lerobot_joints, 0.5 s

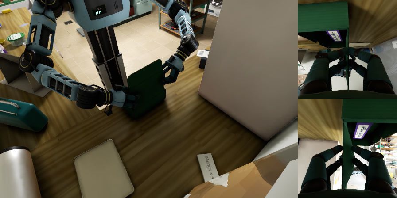R joints 40 43 -46 78 -71 68 7, 526 -137 143, 4 82 -57, -100 0 -8, 18, tips 19 -18 130, 19 16 129, -19 20 130, -19 -17 129. L joints 51 35 -64 79 -72 54 17, 527 23 141, 4 -82 -57, 100 0 7, 0, tips 19 7 124, 19 -2 123, -19 -7 125, -19 9 126. Torso joints 884. Base. Camera 942 -342 656, -54 36 -76, 61 79 -6
{"right_j1.pos": 40.1, "right_j2.pos": 43.2, "right_j3.pos": -46.0, "right_j4.pos": 78.1, "right_j5.pos": -70.8, "right_j6.pos": 68.0, "right_j7.pos": 7.3, "right_grip.pos": 16, "right_thumb_x.pos": 18.5, "right_thumb_y.pos": -18.1, "right_thumb_z.pos": 129.9, "right_index_x.pos": 18.6, "right_index_y.pos": 16.4, "right_index_z.pos": 129.3, "right_middle_x.pos": -18.6, "right_middle_y.pos": 20.1, "right_middle_z.pos": 129.5, "right_ring_x.pos": -18.6, "right_ring_y.pos": -16.5, "right_ring_z.pos": 129.3, "left_j1.pos": 50.5, "left_j2.pos": 34.8, "left_j3.pos": -63.7, "left_j4.pos": 79.2, "left_j5.pos": -71.8, "left_j6.pos": 54.4, "left_j7.pos": 17.1, "left_grip.pos": 0, "left_thumb_x.pos": 18.6, "left_thumb_y.pos": 6.9, "left_thumb_z.pos": 124.4, "left_index_x.pos": 18.6, "left_index_y.pos": -1.9, "left_index_z.pos": 122.8, "left_middle_x.pos": -18.6, "left_middle_y.pos": -6.6, "left_middle_z.pos": 125.0, "left_ring_x.pos": -18.6, "left_ring_y.pos": 8.8, "left_ring_z.pos": 126.4, "t1.pos": 883.6, "forward.pos": 0.0, "left.pos": 0.0, "turn_left.pos": 0.0}

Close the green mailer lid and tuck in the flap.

{"right_j1.pos": 40.7, "right_j2.pos": 42.1, "right_j3.pos": -46.5, "right_j4.pos": 77.6, "right_j5.pos": -71.5, "right_j6.pos": 67.6, "right_j7.pos": 7.8, "right_grip.pos": 0, "right_thumb_x.pos": 18.5, "right_thumb_y.pos": -10.2, "right_thumb_z.pos": 128.1, "right_index_x.pos": 18.6, "right_index_y.pos": 5.9, "right_index_z.pos": 126.6, "right_middle_x.pos": -18.6, "right_middle_y.pos": 8.4, "right_middle_z.pos": 127.0, "right_ring_x.pos": -18.6, "right_ring_y.pos": -5.9, "right_ring_z.pos": 126.8, "left_j1.pos": 51.1, "left_j2.pos": 33.2, "left_j3.pos": -63.9, "left_j4.pos": 77.7, "left_j5.pos": -72.0, "left_j6.pos": 54.3, "left_j7.pos": 17.1, "left_grip.pos": 0, "left_thumb_x.pos": 18.6, "left_thumb_y.pos": 7.9, "left_thumb_z.pos": 125.1, "left_index_x.pos": 18.6, "left_index_y.pos": 0.6, "left_index_z.pos": 122.1, "left_middle_x.pos": -18.6, "left_middle_y.pos": 0.4, "left_middle_z.pos": 121.8, "left_ring_x.pos": -18.6, "left_ring_y.pos": -2.6, "left_ring_z.pos": 120.6, "t1.pos": 883.7, "forward.pos": 0.1, "left.pos": 0.0, "turn_left.pos": 0.0}
